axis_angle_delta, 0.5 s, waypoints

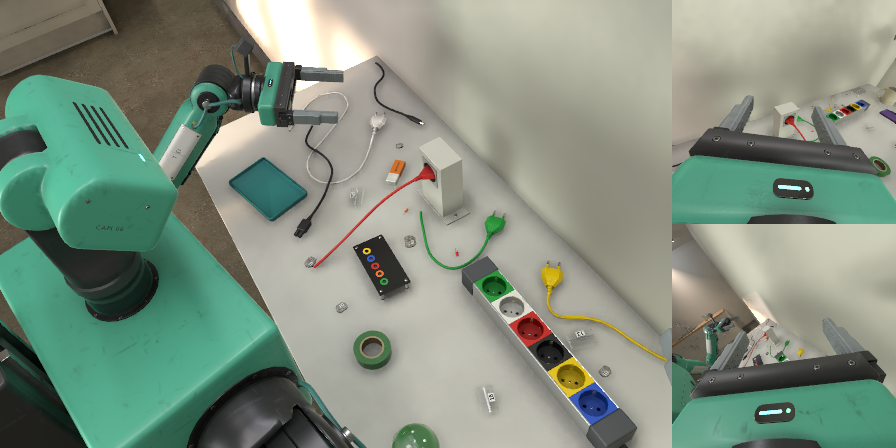R 453 -451 360, 65 76 -7, 71 -64 -30, 110. L 509 237 264, 69 -71 -14, -72 -69 -8, 87. Camera 62 -487 944, 30 57 -76, 76 -63 -17

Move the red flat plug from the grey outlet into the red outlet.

right position: 0.0 0.0 0.0
left position: 3.8 -0.5 -4.3; rotation: 0.62 -0.62 0.48 20.5; gripper: 7.1
